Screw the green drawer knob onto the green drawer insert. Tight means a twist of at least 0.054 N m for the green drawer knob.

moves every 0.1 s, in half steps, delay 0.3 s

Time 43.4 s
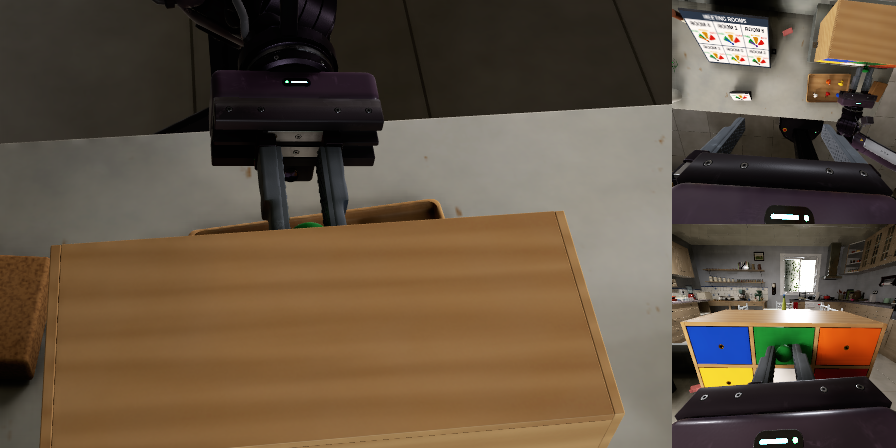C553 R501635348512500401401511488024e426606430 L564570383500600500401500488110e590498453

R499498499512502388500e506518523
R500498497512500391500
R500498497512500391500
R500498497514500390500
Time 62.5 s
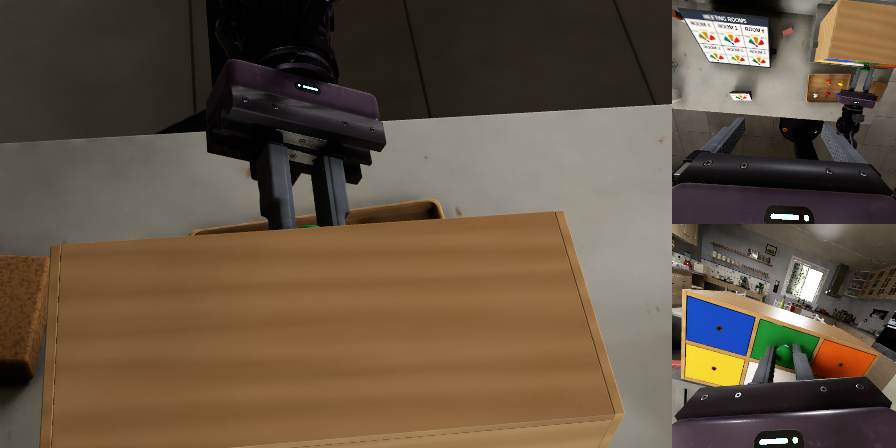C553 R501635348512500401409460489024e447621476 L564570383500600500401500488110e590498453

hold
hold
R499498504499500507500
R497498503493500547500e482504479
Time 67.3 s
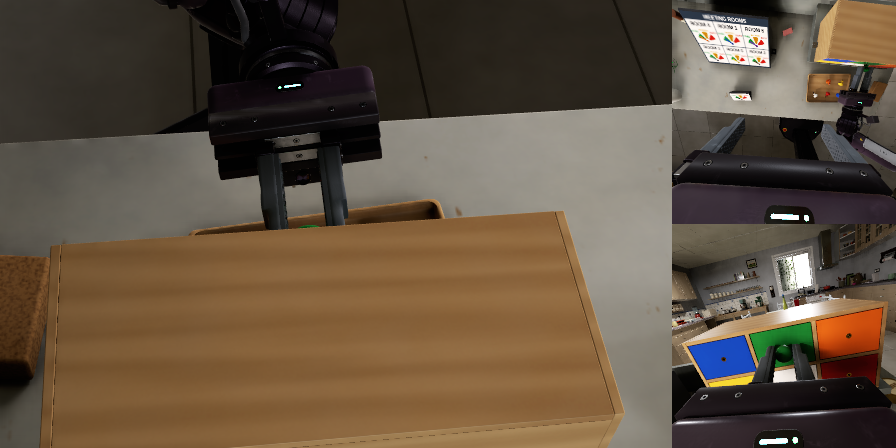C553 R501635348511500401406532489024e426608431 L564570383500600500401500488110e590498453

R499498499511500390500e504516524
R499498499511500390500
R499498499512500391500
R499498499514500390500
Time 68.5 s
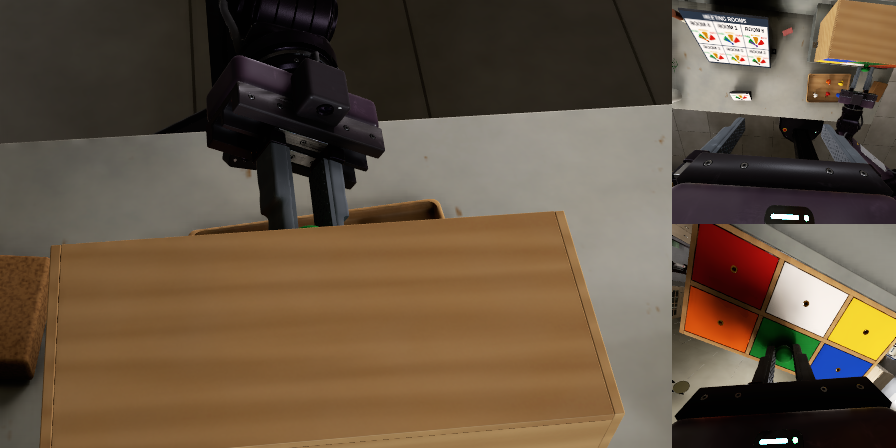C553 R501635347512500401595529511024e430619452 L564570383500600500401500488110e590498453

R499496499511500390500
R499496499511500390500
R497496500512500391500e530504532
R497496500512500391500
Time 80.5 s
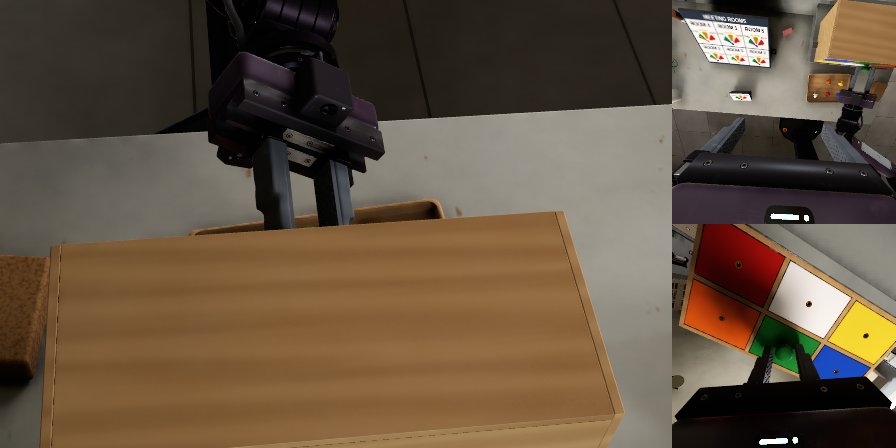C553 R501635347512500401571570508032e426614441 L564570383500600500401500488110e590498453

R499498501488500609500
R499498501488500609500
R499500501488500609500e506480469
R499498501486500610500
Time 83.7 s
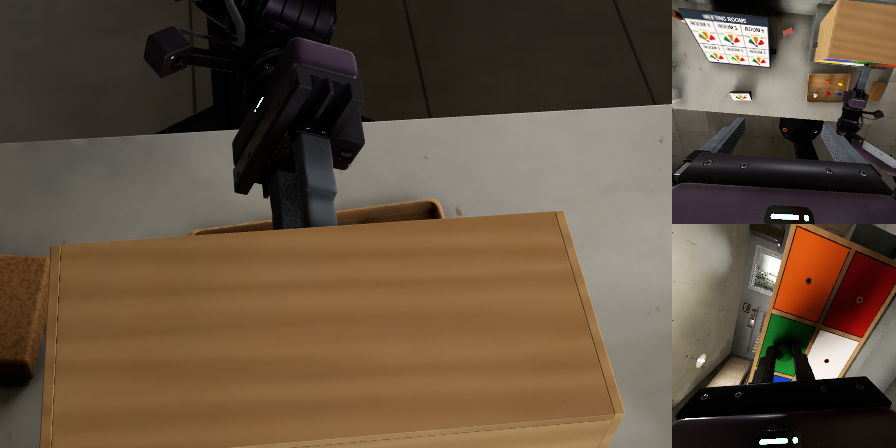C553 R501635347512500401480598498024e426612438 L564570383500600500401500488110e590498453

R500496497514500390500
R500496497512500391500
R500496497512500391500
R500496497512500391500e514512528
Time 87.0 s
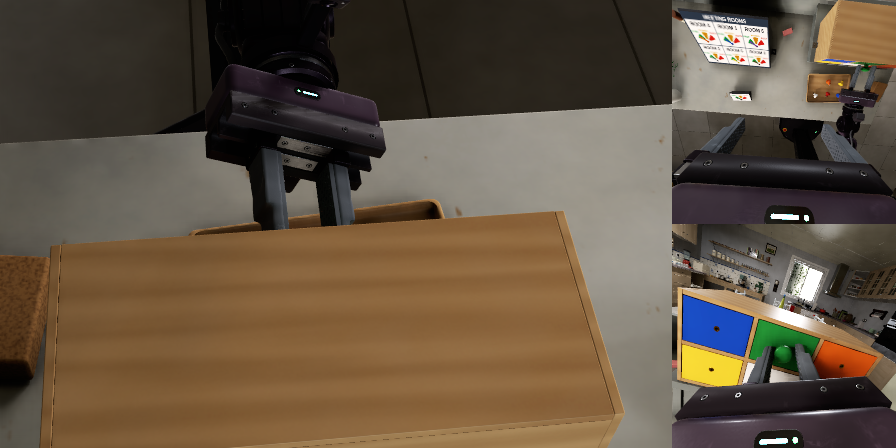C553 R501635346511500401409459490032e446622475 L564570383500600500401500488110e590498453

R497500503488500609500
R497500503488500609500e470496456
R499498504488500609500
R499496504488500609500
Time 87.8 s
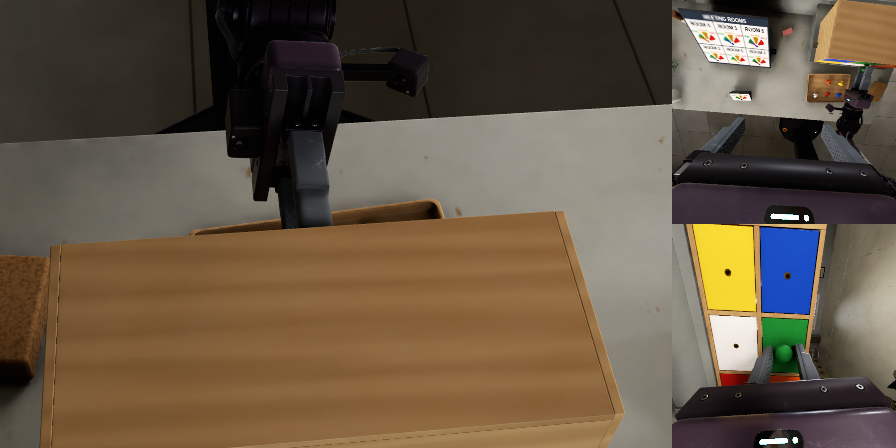C553 R501635347512500401534406504032e433621459 L564570383500600500401500488110e590498453

R497498503488500609500e486484458
R497498503488500609500
R499498501488500609500
R499500501488500609500e493484462
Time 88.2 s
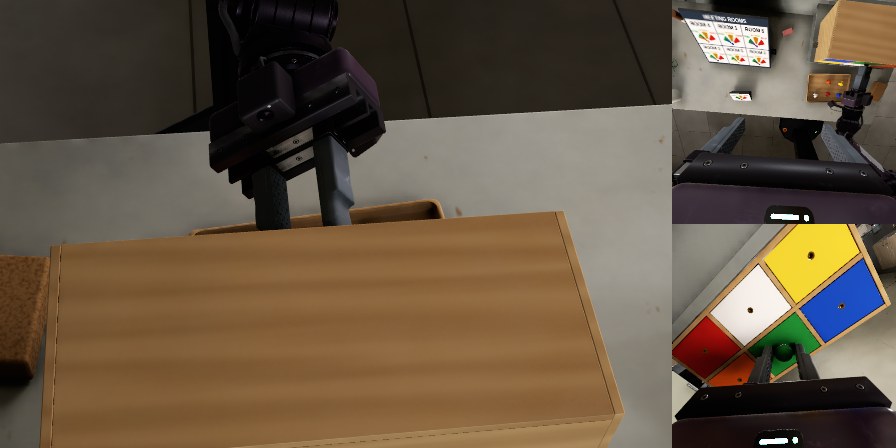C553 R501635347511500401592463510032e429618451 L564570383500600500401500488110e590498453

R499498501488500609500
R497498500488500609500
R499498501488500609500e498482465
R497498503488500609500
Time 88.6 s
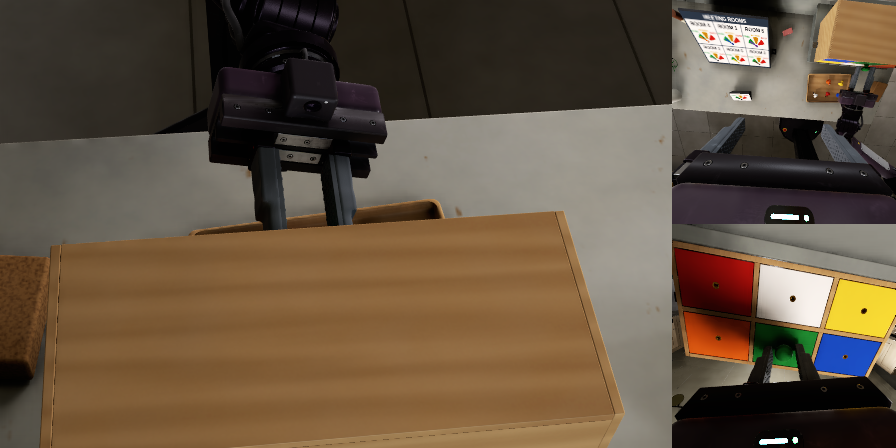C553 R501635347512500401589545510032e427615443 L564570383500600500401500488110e590498453

R497498503488500609500
R499498501488500609500e504480470
R499498501485500609500
R499498501485500609500
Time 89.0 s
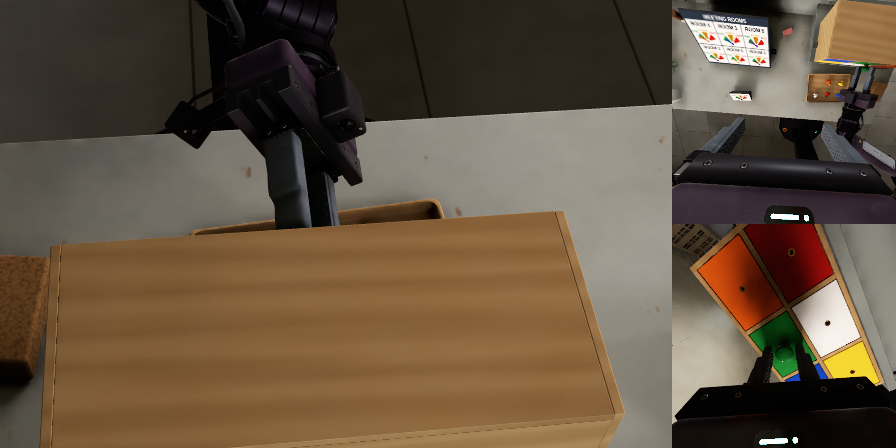C553 R501635347512500401526596503032e425611436 L564570383500600500401500488110e590498453

R500498503488500609500e506480469
R500498503488500609500
R496498501488502609500e504488484
R497498503488502609500
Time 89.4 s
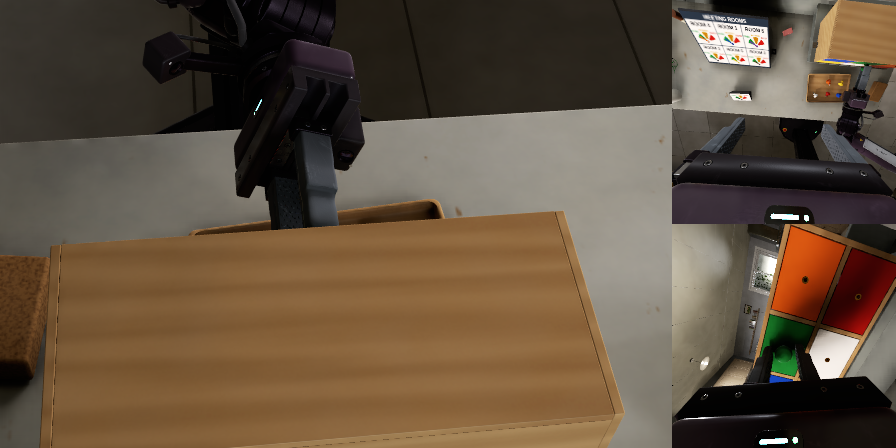C553 R501635347512500401446584493032e426606430 L564570383500600500401500488110e590498453

R500498503488500609500
R499498501488500609500
R499498501489500602496
R497498503492500562500
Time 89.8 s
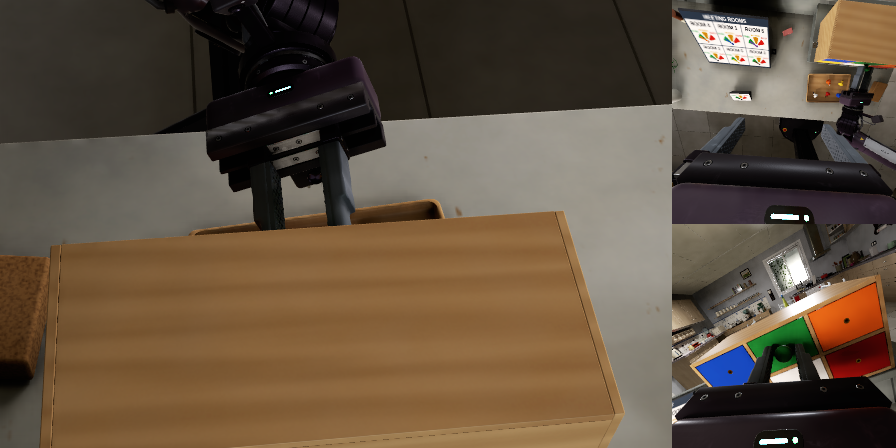C553 R501635347511500401402516489032e427603426 L564570383500600500401500488110e590498453

R497498503496500521500
R499498501500500503500
R499496501501500499496
hold
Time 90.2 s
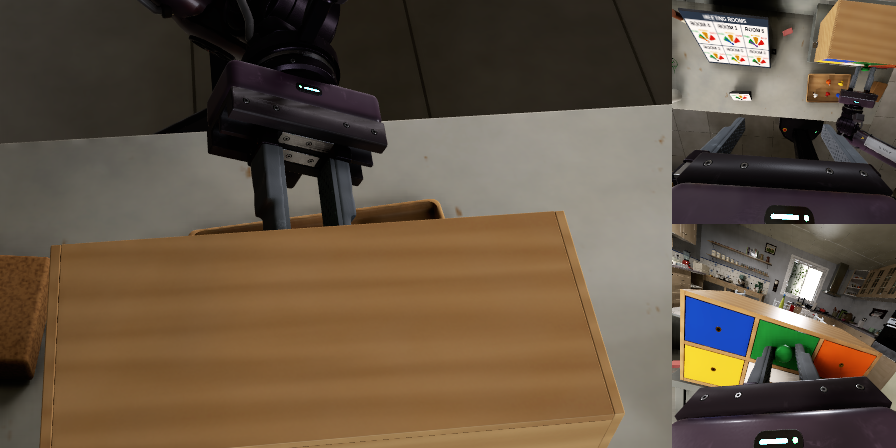C553 R501635347511500401410457490028e428601424 L564570383500600500401500488110e590498453

R497498503500500500496
hold
R497498503500500492496
R497498503504500453500
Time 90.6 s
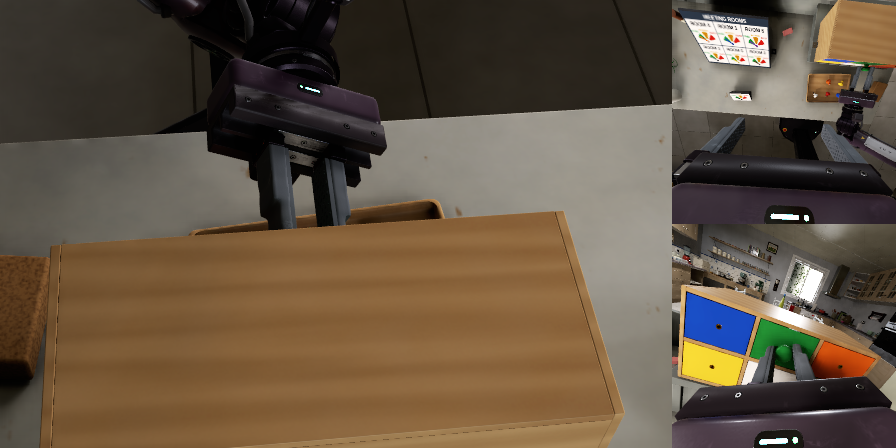C553 R501635347511500401410457490024e428601424 L564570383500600500401500488110e590498453

R499498501508500412500e497512514
R499498501512500394500
R497498500512500391500
R497498500512500391500
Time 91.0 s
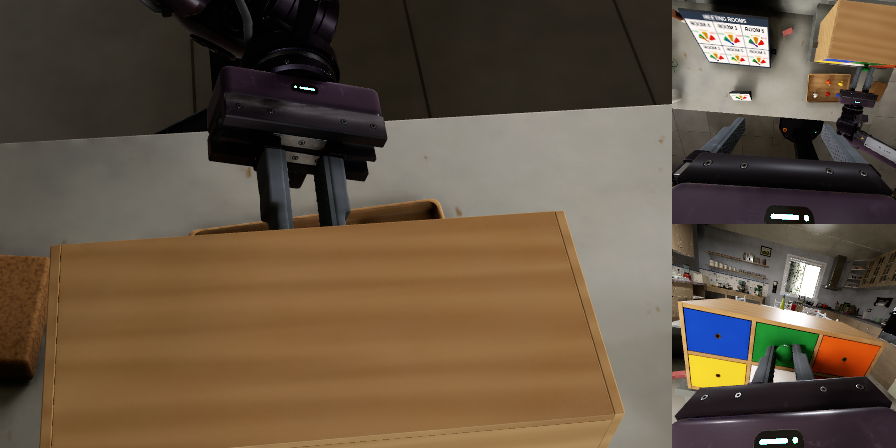C553 R501635347511500401401490489024e427603425 L564570383500600500401500488110e590498453

R499498499512500391500e500518523
R499498499512500391500
R499498499511500390500
R499498499512500388500e504516524
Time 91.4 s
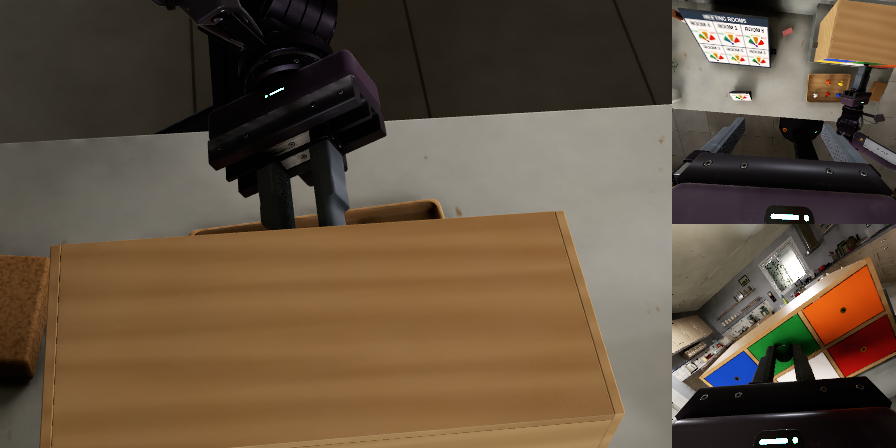C553 R501635347512500401427568491024e426607431 L564570383500600500401500488110e590498453

R499498499514500390500
R499498499512500391500
R499498499512500391500
R499498499512500391500e509514525
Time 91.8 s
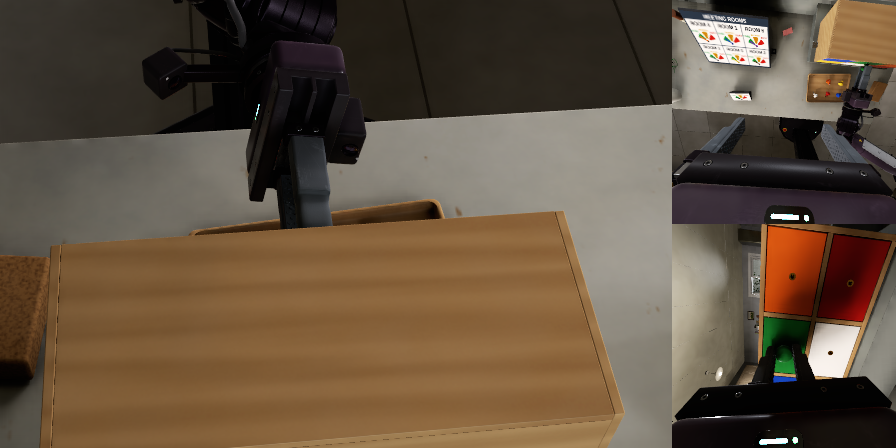C553 R501635347512500401502600500024e426611437 L564570383500600500401500488110e590498453

R499498499514500390500
R499496499514500390500
R499496499512500391500
R499496499511500390500e514512528
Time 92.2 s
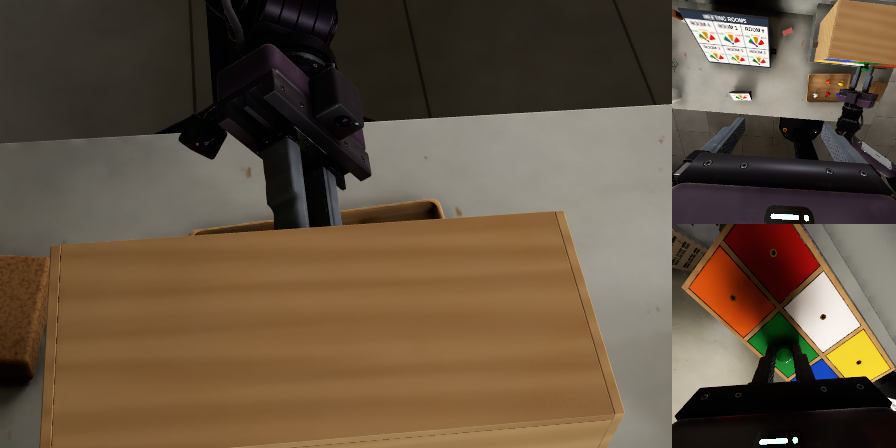C553 R501635347512500401575565509024e427615444 L564570383500600500401500488110e590498453

R499496499512500388500
R499496499512500391500
R499496499512500391500
R499496499512500391500e523510531
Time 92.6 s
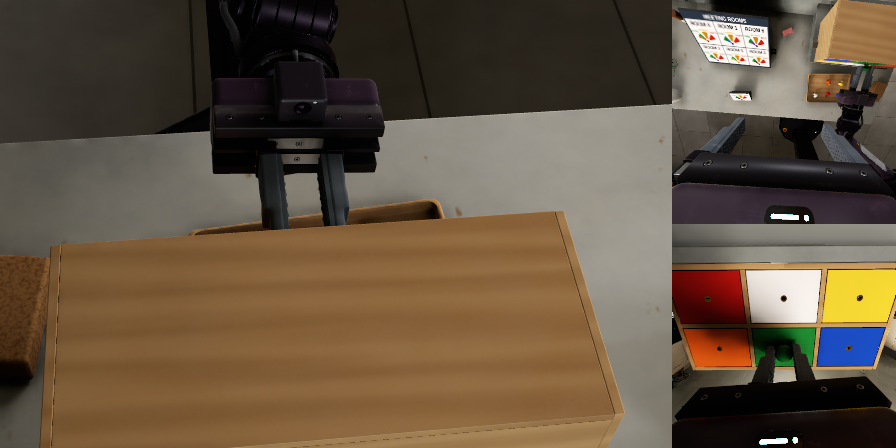C553 R501635347512500401598487512024e430619452 L564570383500600500401500488110e590498453

R499496499511500390500
R499496499512500388500
R499498499514500390500e530504532
R499498499512500391500
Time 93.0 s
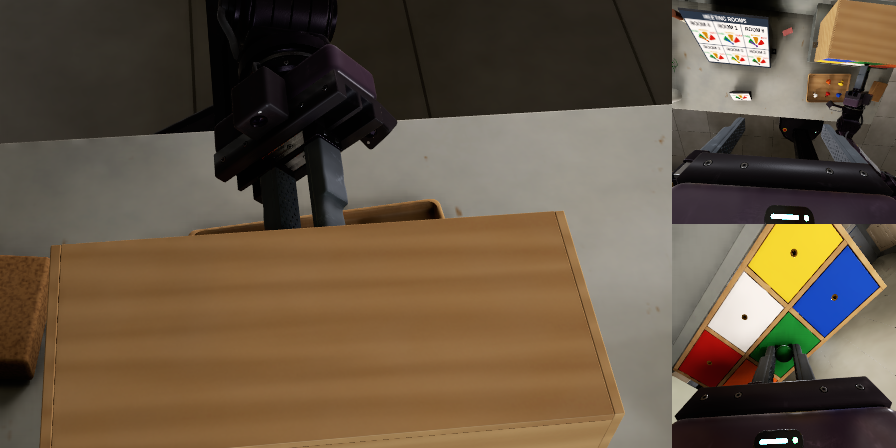C553 R501635347512500401556418507024e435621461 L564570383500600500401500488110e590498453

R499498499512500391500
R499498499514500390500e538500532
R499498499514502390500
R499498499512502391500e533496521
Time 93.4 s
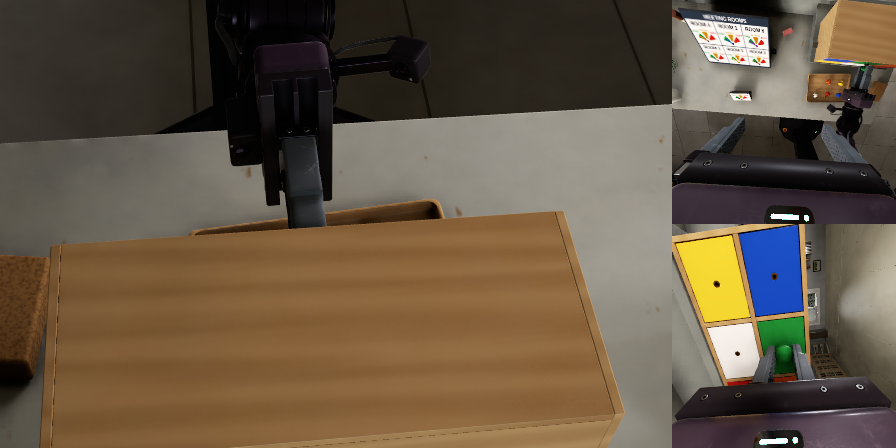C553 R501635347512500401476403497024e441622470 L564570383500600500401500488110e590498453

R499498499511500398500e514498506
R499498499507500436500
R499498499503500477500
hold
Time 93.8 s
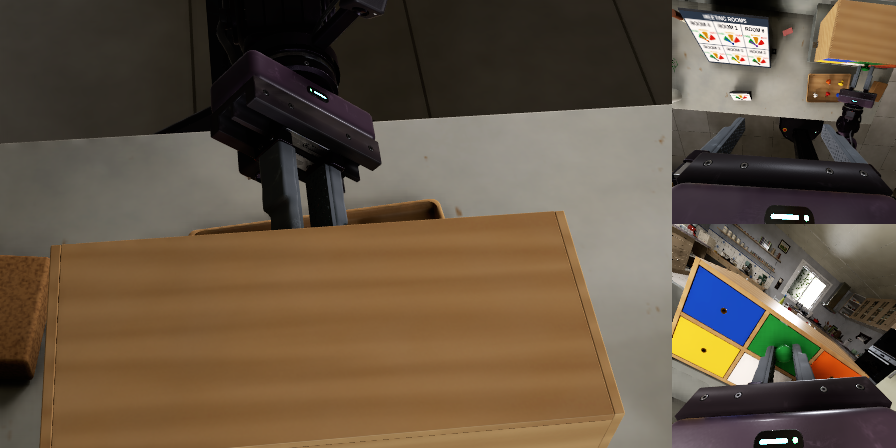C553 R501635347511500401413451490024e447622475 L564570383500600500401500488110e590498453

hold
R499498499499500501514
R499498499499500501508
hold
hold
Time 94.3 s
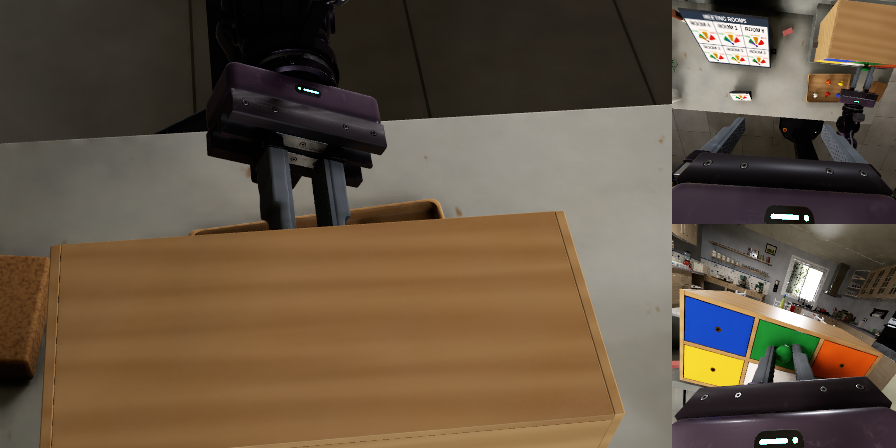C553 R501635347512500401409461489024e448621476 L564570383500600500401500488110e590498453

hold
hold
R499498504500500508500
R499498504496500547500e480502477
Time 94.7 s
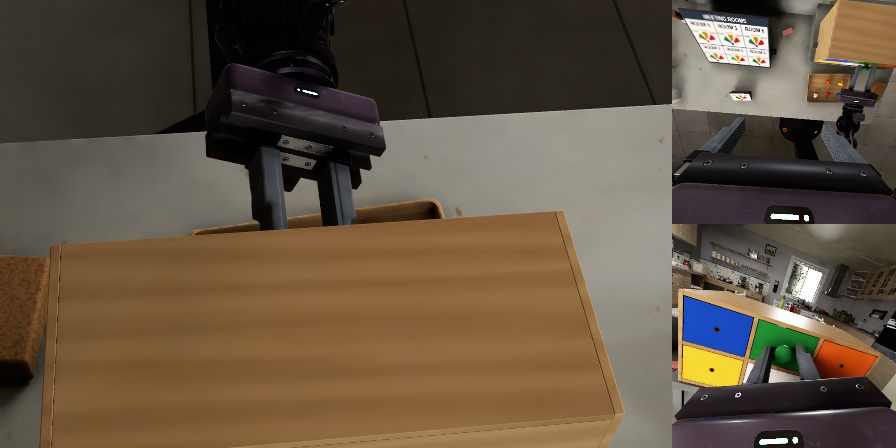C553 R501635346511499401409460490032e448621475 L564570383500600500401500488110e590498453

R499498504489500588500
R497498503488500606500
R497500503488500609500e466500458
R497498503488500609500
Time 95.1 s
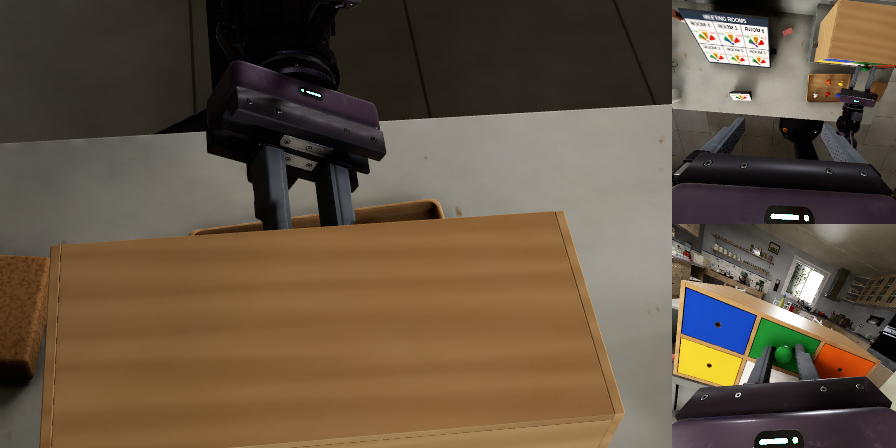C553 R501635347512500401421439491032e444622472 L564570383500600500401500488110e590498453

R497498503488500609500
R499496504488500609500e474492455
R499498504488500609500
R499498501488500609500
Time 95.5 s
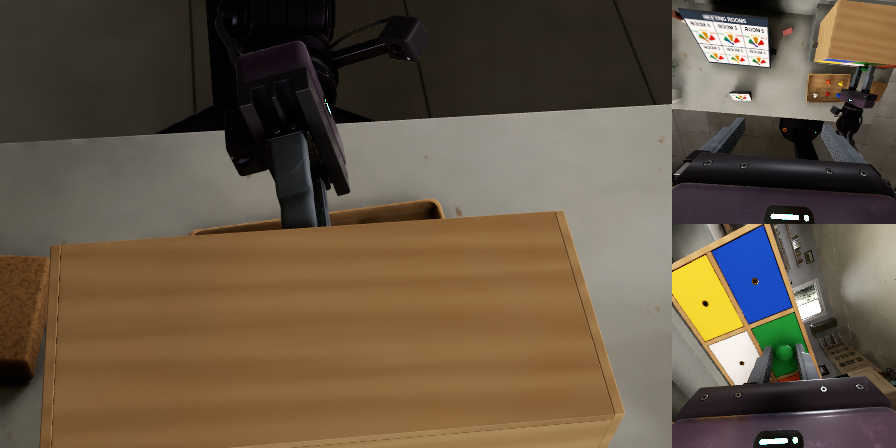C553 R501635347512500401493400499032e436622464 L564570383500600500401500488110e590498453

R499498501488500609500e483490458
R497498500488500609500
R497498500488500609500
R497498503488500609500e490484459
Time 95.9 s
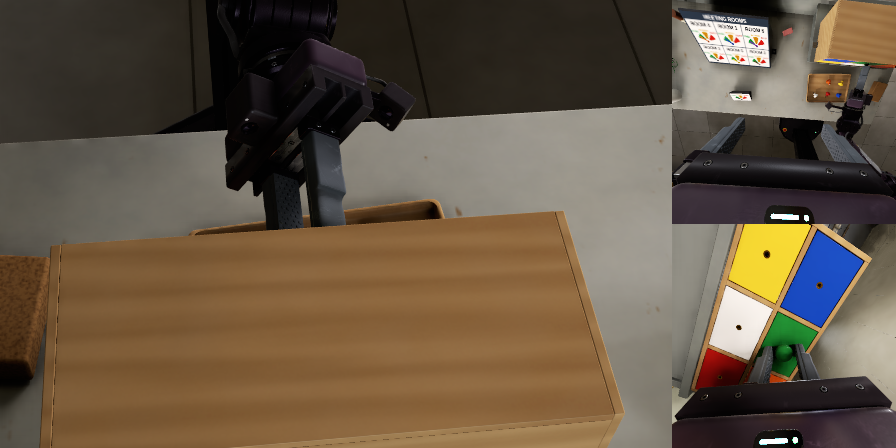C553 R501635347512500401569428508032e431620455 L564570383500600500401500488110e590498453

R499498504488500609500
R499498501486500608500
R499500501486500608500e497484463
R497498503488500609500
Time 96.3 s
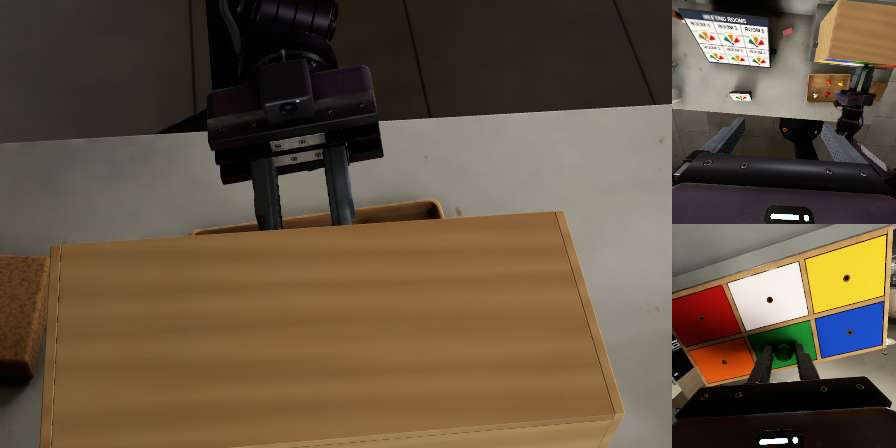C553 R501635347511500401599504512032e428616447 L564570383500600500401500488110e590498453

R499498501488500609500
R499498501488500609500e500480466
R497498503486502610500
R497498500486500610500
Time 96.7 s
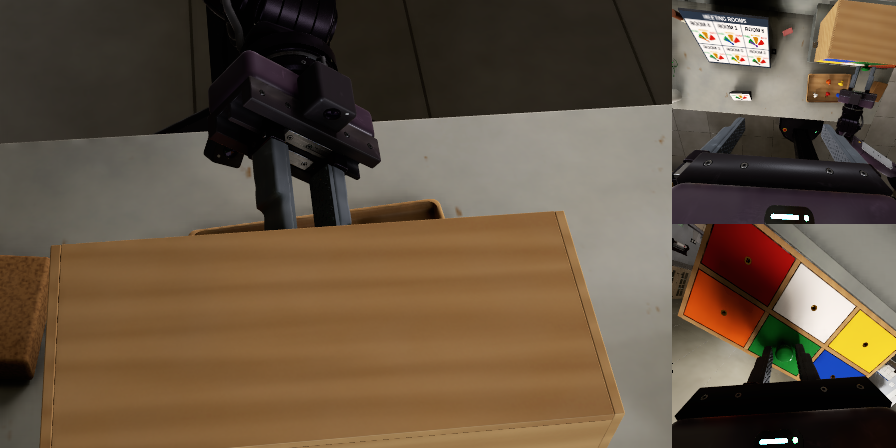C553 R501635347512500401563577508032e426613440 L564570383500600500401500488110e590498453

R499498501488500609500e503480469
R499498501488500609500
R499498501488500609500
R497498503488500609500e506480472
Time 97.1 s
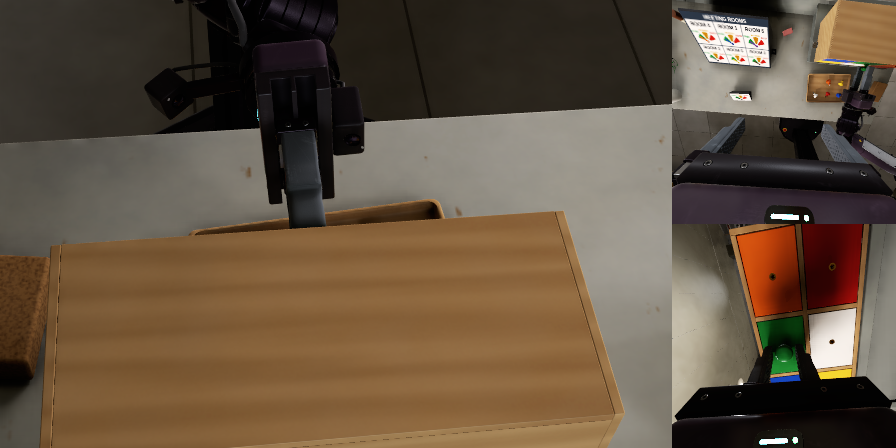C553 R501635347512500401485599498032e426609433 L564570383500600500401500488110e590498453

R497498503488500609500e507484479
R499498501488500609500
R500498503488500609500
R499496501486500610500
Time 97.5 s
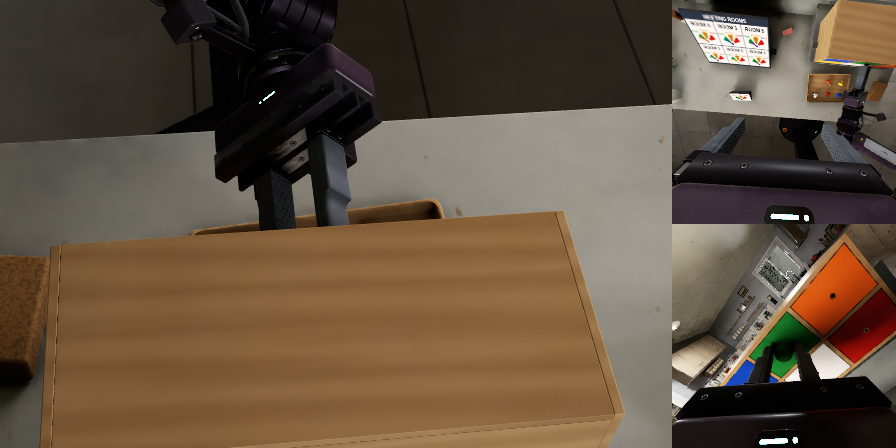C553 R501635347512500401417554490032e426605428 L564570383500600500401500488110e590498453

R499498501486500602496
R497498503492500562500
R497498503499500521500
hold
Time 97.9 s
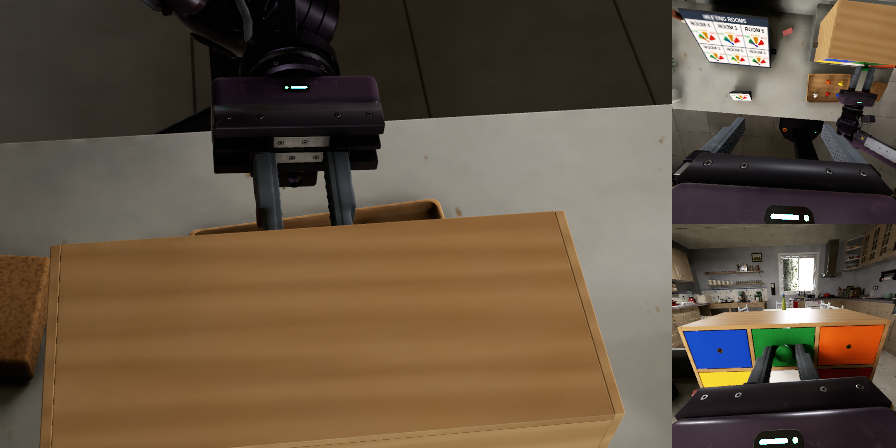C553 R501635347511500401404474489032e428601424 L564570383500600500401500488110e590498453

hold
R499500501499500499496
hold
R497498503500500500496
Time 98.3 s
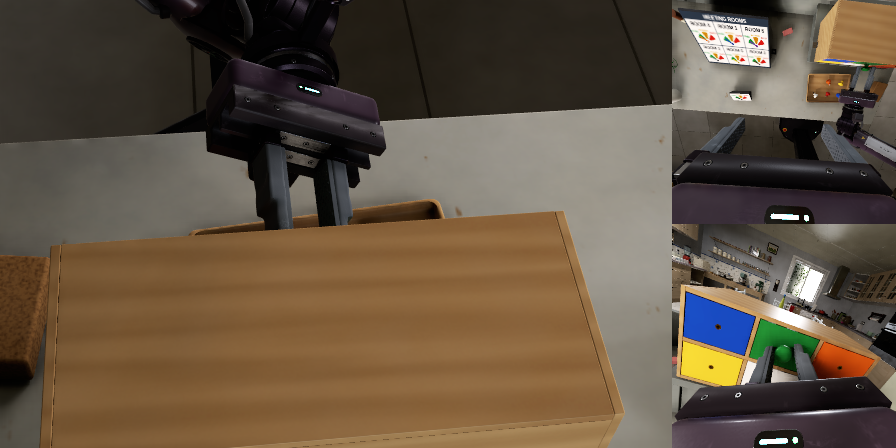C553 R501635347511500401410457490028e428601423 L564570383500600500401500488110e590498453

hold
R497498503500500500496
R497498503501500493500
R497498503505500452500
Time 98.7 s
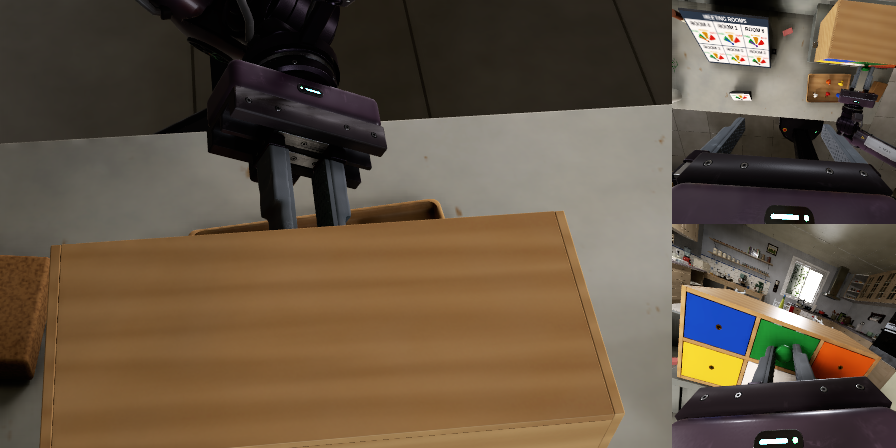C553 R501635347511500401410457490024e428601423 L564570383500600500401500488110e590498453

R499498501509500411500
R499498501512500394500e494518520
R497498500512500391500
R497498500512500391500
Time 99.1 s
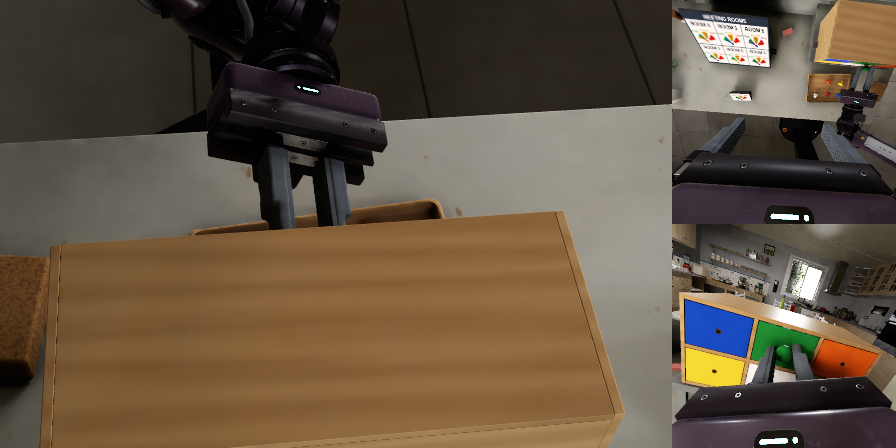C553 R501635347511500401403481489024e427603426 L564570383500600500401500488110e590498453

R499498499512500391500
R499498499512500391500e503516523
R499498499512500391500
R499498499512500388500
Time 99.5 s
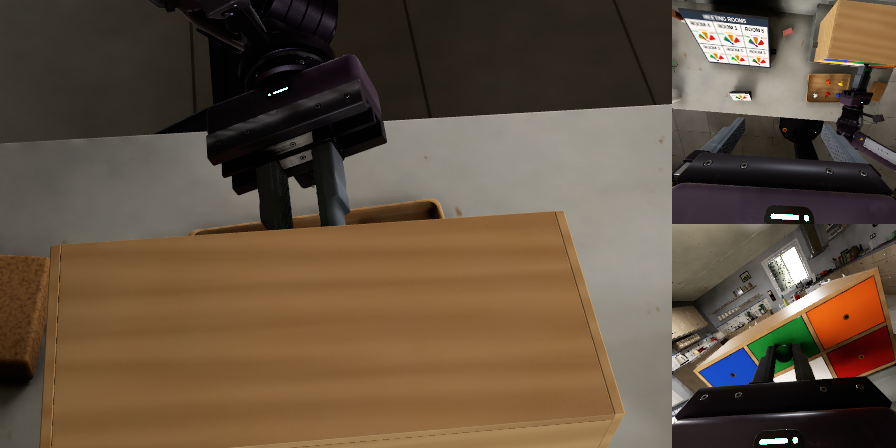C553 R501635347512500401420560491024e426608432 L564570383500600500401500488110e590498453

R499498499512500388500e506518525
R499498499512500391500
R499498499512500391500
R499496499512500391500e510516527
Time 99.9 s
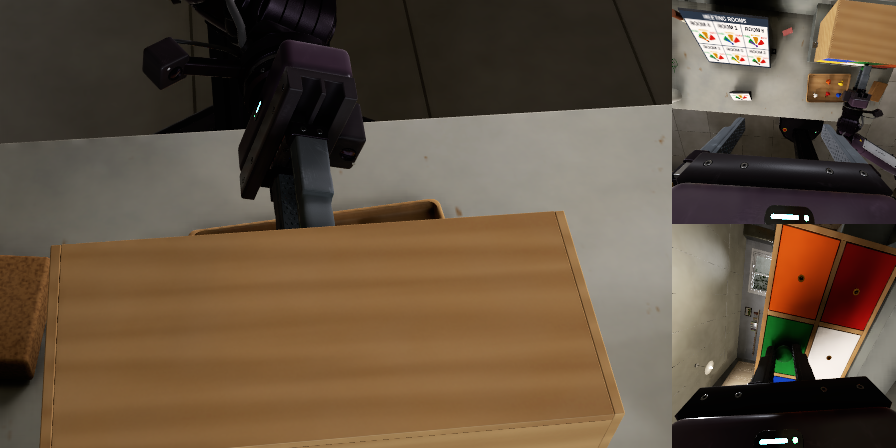C553 R501635347512500401492600499024e426612438 L564570383500600500401500488110e590498453

R499496499512500391500
R499496499512500388500
R499496499512500388500e516514530
R499496499512500391500
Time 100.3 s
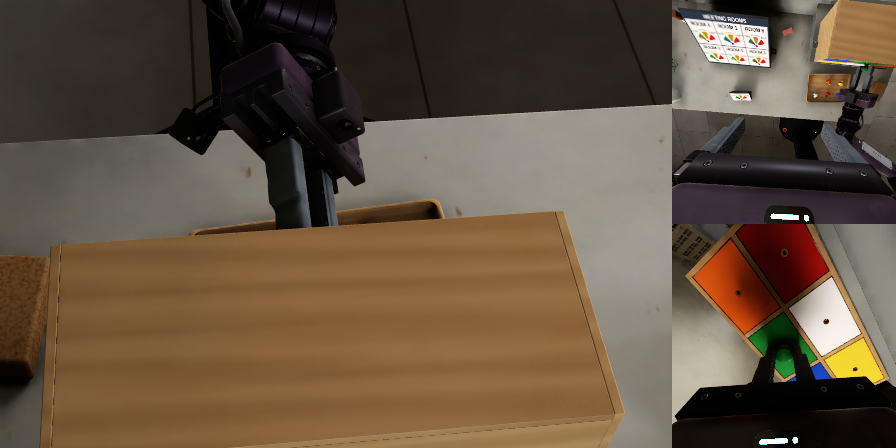C553 R501635347512500401567573508024e427615445 L564570383500600500401500488110e590498453

R499496499512500391500
R499496499512500391500
R499496499512500391500e521510530
R499496499512500391500
